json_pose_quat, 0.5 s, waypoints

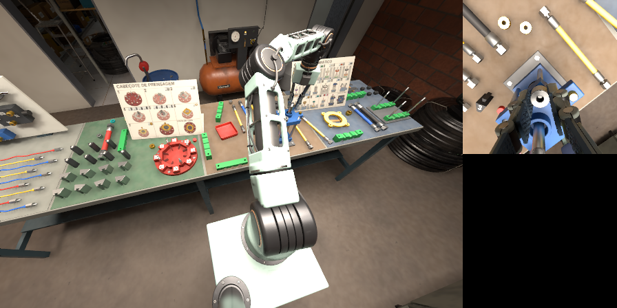R 542 -356 210, 0 0 -100, -47 -88 0, 23. Base. Camera -10 116 701, 56 -15 -82, -26 -97 0
{"arm": {"position": [0.542, -0.356, 0.210], "rotation": [0.000, -0.970, 0.242, 0.000], "gripper": 0.023}, "base": [0.000, 0.000, 0.000]}

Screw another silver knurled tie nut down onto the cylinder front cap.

{"arm": {"position": [0.542, -0.355, 0.210], "rotation": [0.000, -0.970, -0.245, -0.001], "gripper": 0.038}}
